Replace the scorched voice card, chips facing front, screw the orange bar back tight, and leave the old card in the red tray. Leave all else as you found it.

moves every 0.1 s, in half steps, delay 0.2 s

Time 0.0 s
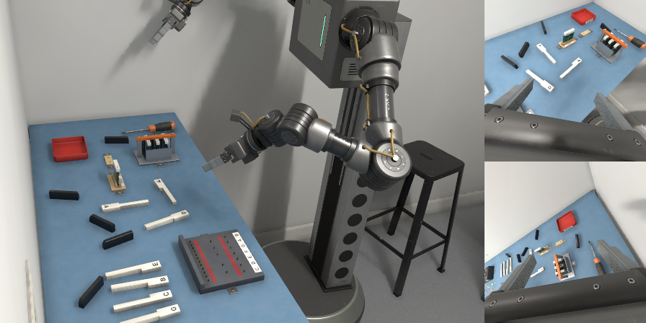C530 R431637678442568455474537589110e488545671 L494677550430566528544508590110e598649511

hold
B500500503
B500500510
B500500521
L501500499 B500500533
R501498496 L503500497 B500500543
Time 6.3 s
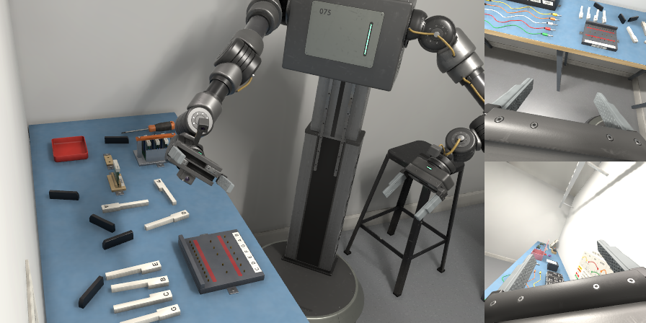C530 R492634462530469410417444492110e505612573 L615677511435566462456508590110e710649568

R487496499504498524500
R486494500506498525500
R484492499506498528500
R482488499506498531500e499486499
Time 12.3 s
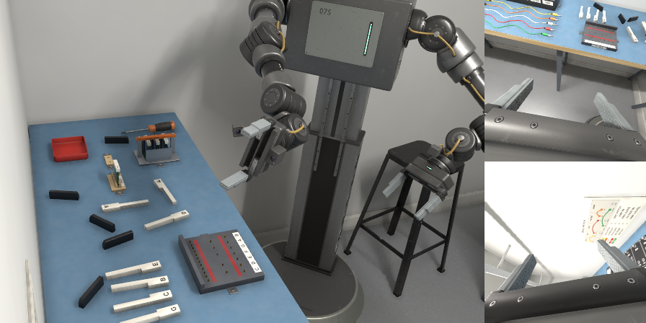C530 R505617450447486416472596502110e521599568 L615677511435566462456508590110e710649568

R489502503503500511500
R492502503501500510500
R493500501501500507500e503496500
hold
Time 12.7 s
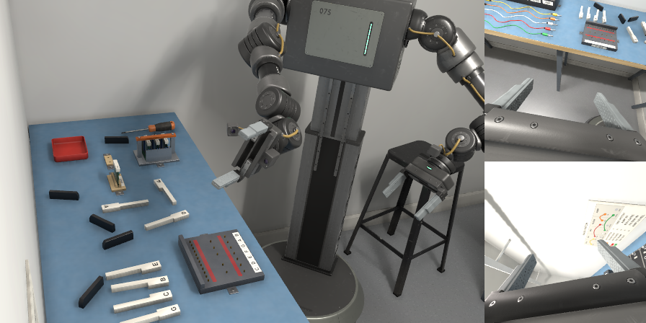C530 R503618450449483416463593503110e520600568 L615677511435566462456508590110e710649568

hold
hold
hold
hold
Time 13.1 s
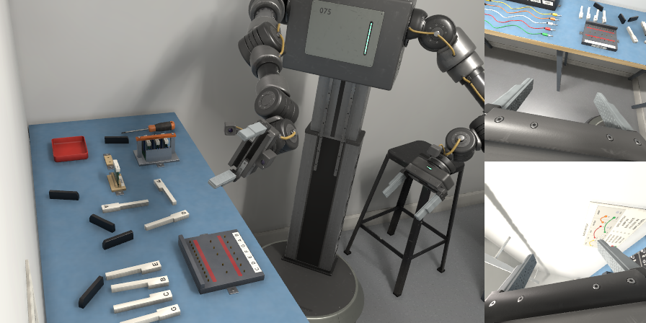C530 R502618451449482416460592504110e520599568 L615677511435566462457508590110e710649568

Le514480491
Le528452480
Le535436476
Le528434474
Le524436476
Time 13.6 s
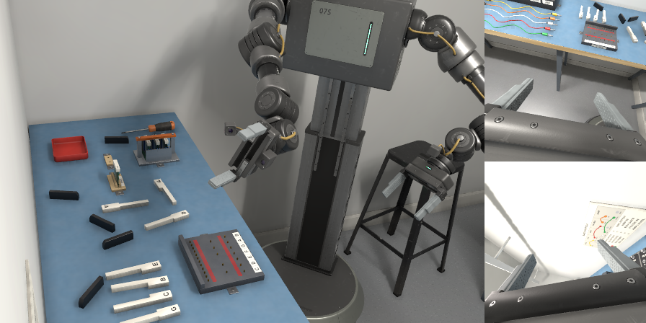C530 R502618451449482416461592504110e520600568 L615678511435566462457508590110e712645567

Le518440476
Le514444477
Le511446477
Le507450479
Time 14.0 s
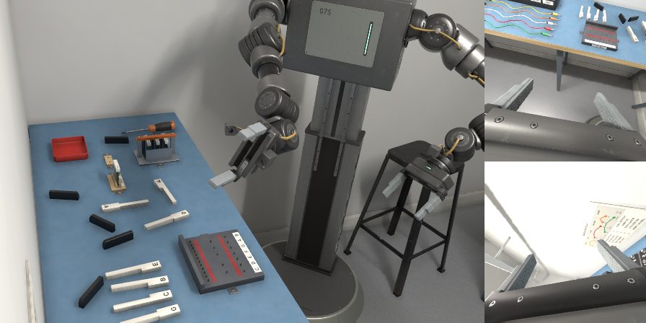C530 R502618451449482416461592504110e520599568 L615677511435566462456509590110e717633562

Le504458482
Le501460482
Le501460482
Le500462483
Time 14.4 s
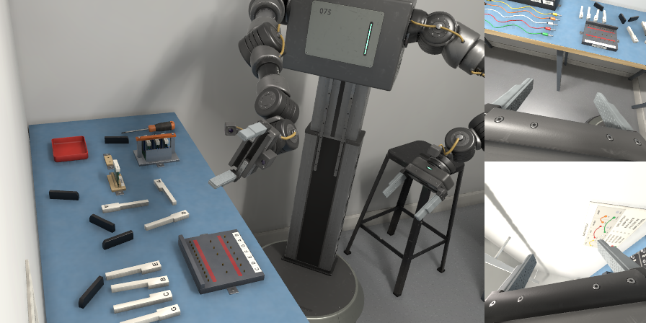C530 R502618451449482416461592504110e520599568 L615677511435566462456509590110e719623558

Le497466483
Le494468483
Le496468484
Le496468484
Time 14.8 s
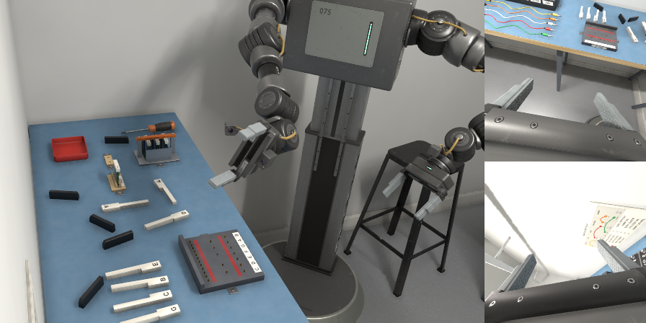C530 R502618451449482416461592504110e520599568 L615677511435566462456509590110e719616554

Le491470483
Le491470483
Le489470483
Le490472484
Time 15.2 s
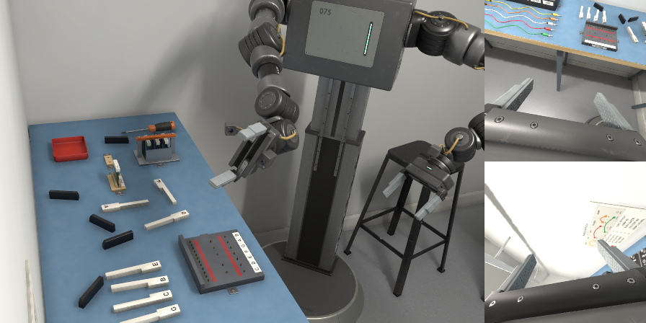C530 R502618451449482416461592504110e520600568 L615677511435566462456509590110e718609551

Le489470483
R496504507504500504460 L496496504503498500460e487468482
R487512527517500508460 L483478511507492501460e487472482
R477522548531498514460e415420511 L470462521510488501460e480476477
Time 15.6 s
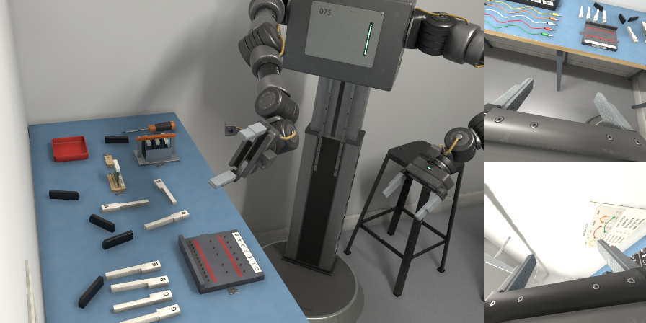C530 R502618451449482416461592504110e520600568 L615677511435566462456508590110e716604548

R469530574548496520460e388406527 L453446533516482501460
R463536596559492525468e374408541 L441430540521476501472
R463540613569486530500e376412551 L432420545524472504500
R468544620574480534500e381426562 L431414547524468504500
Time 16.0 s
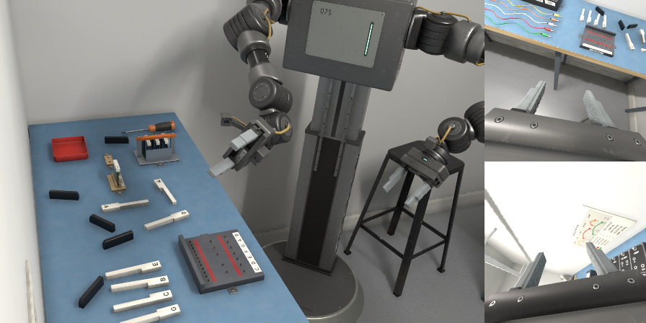C530 R499622459451494413452586520069e506587570 L610671515437568462450502586062e712598543

R476544623576474537500e390442568 L429412548525466503500
R485542623575468535500 L429412545525466503500
R490536615567466530500e432448560 L435420543523470503500e327314483
R496528598555468524500e445464552 L445434538518474501500e323282533
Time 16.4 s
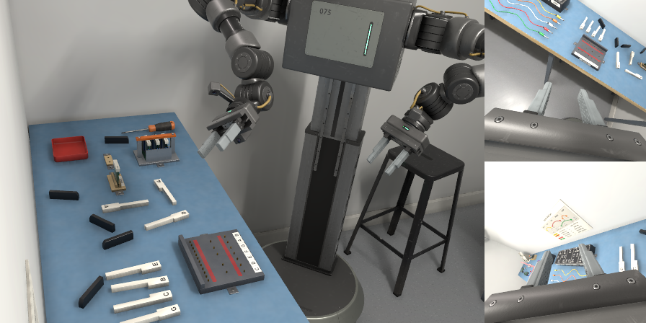C530 R493630481460526412432555548048e483572582 L596655524443572461433486573048e693581530

R502522583545470520500 L458442531514476503500e330282577
R504522583545466520500 L459440530514476503500e357326595
R509524599552456521500 L449428537518472504500e393374594
R513526615557448523500 L438420545521468504500e421414579
